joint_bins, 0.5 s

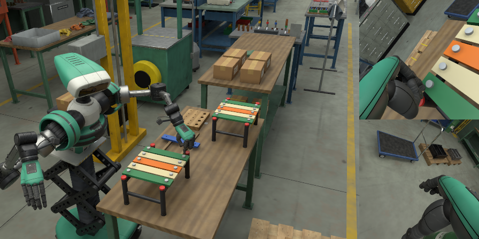R joints -31 62 91 119 64 -110 32, 287 -577 305, 0 1 -100, 70 -71 0, 96, tips 15 -12 123, 21 106 124, 4 106 125, -13 107 122, -28 104 102. L joints 101 36 -82 93 70 -67 37, 608 55 190, 0 -1 -100, -92 39 -1, 0, tips 21 -44 80, 17 -48 125, 6 -43 75, -10 -40 66, -22 -39 60. Torso joints 198. Base. Camera 1175 -1304 1179, -35 80 -48, 92 39 -2

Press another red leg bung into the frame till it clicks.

128 129 127 128 128 129 129 255 128 128 128 128 128 128 128 128 128 128 128 128 128 128 128 121 144 121 136 120 138 134 0 128 128 128 128 128 128 128 128 128 128 128 128 128 128 128 128 128 128 128
